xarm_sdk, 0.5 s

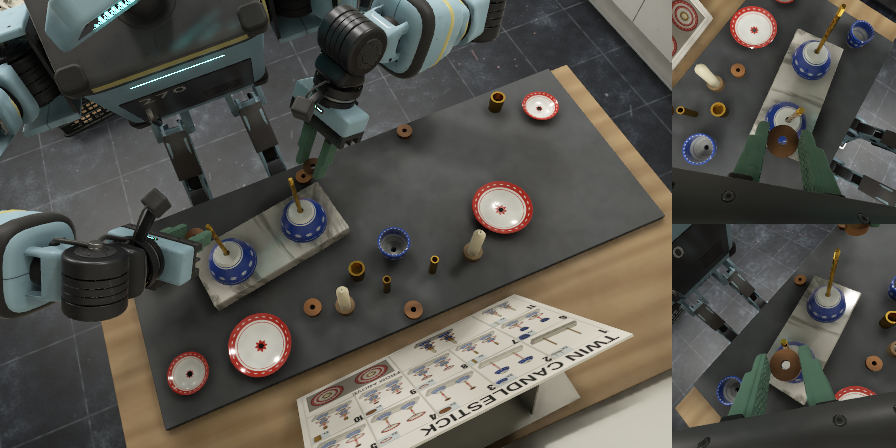R 485 -60 226, -49 41 -77, 64 77 0, 30. L 437 148 218, 19 -46 -87, -93 -36 -1, 30. Base. Camera 886 70 916, -43 9 -90, 37 92 -8
right.set_servo_cartesian([484.9, -60.0, 225.9, 179.8, -39.9, 140.5])
right.set_gripper_position(232)
left.set_servo_cartesian([436.6, 148.5, 218.1, -179.0, -29.8, -69.6])
left.set_gripper_position(235)
base.move(0.0, 0.0, 0.0)

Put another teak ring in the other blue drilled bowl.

right.set_servo_cartesian([485.4, -60.2, 225.4, 179.7, -39.9, 140.5])
right.set_gripper_position(4)
left.set_servo_cartesian([425.3, 135.9, 224.2, -179.5, -30.0, -69.8])
left.set_gripper_position(0)
base.move(0.0, 0.1, 0.0)
